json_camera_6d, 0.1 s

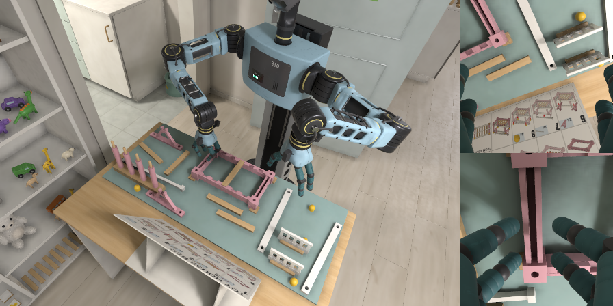R -98 3 1165, -4 68 73, 85 41 -33, 27, tips 19 -22 131, 19 21 131, -19 22 131, -19 -22 131. L 176 63 823, -5 67 74, 58 62 -52, 112, tips 19 66 131, 19 -66 131, -19 -66 131, -19 66 131. Base. Camera 961, 5 -67 -74
{"right": {"position": [-0.098, 0.003, 1.165], "rotation": [0.526, -0.610, 0.593, 0.850, 0.409, -0.333], "gripper": 0.027, "thumb": [0.019, -0.022, 0.131], "index": [0.019, 0.021, 0.131], "middle": [-0.019, 0.022, 0.131], "ring": [-0.019, -0.022, 0.131]}, "left": {"position": [0.176, 0.063, 0.823], "rotation": [0.810, -0.407, 0.423, 0.585, 0.620, -0.524], "gripper": 0.112, "thumb": [0.019, 0.066, 0.131], "index": [0.019, -0.066, 0.131], "middle": [-0.019, -0.066, 0.131], "ring": [-0.019, 0.066, 0.131]}, "base": [0.000, 0.000, 0.000]}

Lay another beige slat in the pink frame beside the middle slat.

{"right": {"position": [-0.169, -0.016, 1.177], "rotation": [0.548, -0.597, 0.587, 0.835, 0.431, -0.342], "gripper": 0.027, "thumb": [0.019, -0.022, 0.131], "index": [0.019, 0.021, 0.131], "middle": [-0.019, 0.022, 0.131], "ring": [-0.019, -0.022, 0.131]}, "left": {"position": [0.176, 0.063, 0.823], "rotation": [0.810, -0.406, 0.423, 0.585, 0.619, -0.525], "gripper": 0.112, "thumb": [0.019, 0.066, 0.131], "index": [0.019, -0.066, 0.131], "middle": [-0.019, -0.066, 0.131], "ring": [-0.019, 0.066, 0.131]}, "base": [0.000, 0.000, 0.000]}
